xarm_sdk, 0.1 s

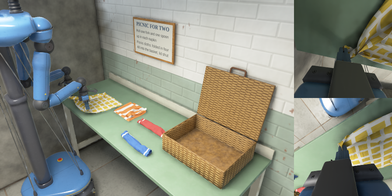R 299 -179 887, 7 0 -100, 33 94 2, 2. L 319 155 873, 0 0 -100, 8 -100 0, 3. Base. Camera -360 -1646 1772, 58 67 -47, 74 -67 -3
right.set_servo_cartesian([299.5, -178.7, 887.4, 178.7, 3.7, 160.8])
right.set_gripper_position(18)
left.set_servo_cartesian([319.4, 154.9, 873.1, 180.0, 0.0, 4.7])
left.set_gripper_position(24)
base.move(0.0, 0.0, 0.0)

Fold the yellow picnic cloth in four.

right.set_servo_cartesian([299.5, -178.8, 887.4, 178.7, 3.7, 160.8])
right.set_gripper_position(31)
left.set_servo_cartesian([321.1, 153.8, 876.8, 180.0, 0.0, 11.7])
left.set_gripper_position(35)
